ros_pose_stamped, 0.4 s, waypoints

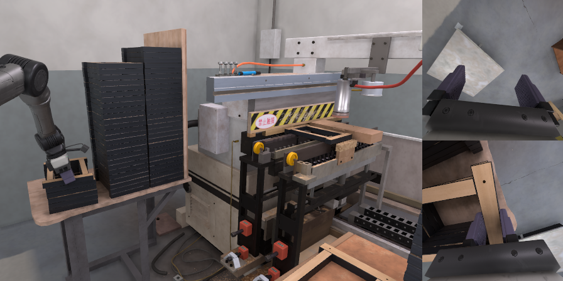R 552 -535 733, -1 -28 -96, -100 8 -1, 28. L 443 -50 914, 0 -13 -99, -71 -70 9, 94. Base. Camera -624 -439 1191, 81 -52 -28, -54 -84 1
right_pose: {position: {x: 0.5524, y: -0.5354, z: 0.7330}, orientation: {x: 0.673, y: -0.727, z: 0.098, w: 0.100}}
right_gripper: {position: 0.0277}
left_pose: {position: {x: 0.4434, y: -0.0497, z: 0.9138}, orientation: {x: 0.921, y: -0.385, z: 0.027, w: 0.062}}
left_gripper: {position: 0.0940}
base: {forward: 0.0000, left: 0.0000, turn_left: 0.000}

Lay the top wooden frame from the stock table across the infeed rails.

right_pose: {position: {x: 0.5494, y: -0.5353, z: 0.7530}, orientation: {x: 0.673, y: -0.726, z: 0.097, w: 0.101}}
right_gripper: {position: 0.0000}
left_pose: {position: {x: 0.4434, y: -0.0497, z: 0.9139}, orientation: {x: 0.921, y: -0.385, z: 0.027, w: 0.062}}
